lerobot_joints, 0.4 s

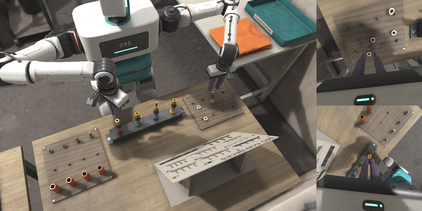R joints 125 35 -102 113 -61 87 134, 368 -121 204, 0 0 -100, -87 -50 0, 9. L joints 81 94 -84 128 89 -87 -151, 308 402 45, 0 0 -100, -8 -100 0, 30. Torso joints 353. Base. Camera 831 -149 991, -47 22 -85, 37 93 3
{"right_j1.pos": 125.1, "right_j2.pos": 35.3, "right_j3.pos": -102.3, "right_j4.pos": 113.0, "right_j5.pos": -60.5, "right_j6.pos": 87.3, "right_j7.pos": 134.1, "right_grip.pos": 7, "left_j1.pos": 80.8, "left_j2.pos": 94.1, "left_j3.pos": -84.0, "left_j4.pos": 127.6, "left_j5.pos": 88.8, "left_j6.pos": -86.9, "left_j7.pos": -151.1, "left_grip.pos": 23, "t1.pos": 353.1, "forward.pos": 0.0, "left.pos": 0.0, "turn_left.pos": 0.0}

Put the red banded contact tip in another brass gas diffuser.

{"right_j1.pos": 124.6, "right_j2.pos": 35.6, "right_j3.pos": -102.7, "right_j4.pos": 113.7, "right_j5.pos": -61.3, "right_j6.pos": 86.8, "right_j7.pos": 134.2, "right_grip.pos": 0, "left_j1.pos": 80.8, "left_j2.pos": 94.1, "left_j3.pos": -84.0, "left_j4.pos": 127.6, "left_j5.pos": 88.7, "left_j6.pos": -87.0, "left_j7.pos": -151.0, "left_grip.pos": 23, "t1.pos": 353.1, "forward.pos": 0.0, "left.pos": 0.0, "turn_left.pos": 0.0}
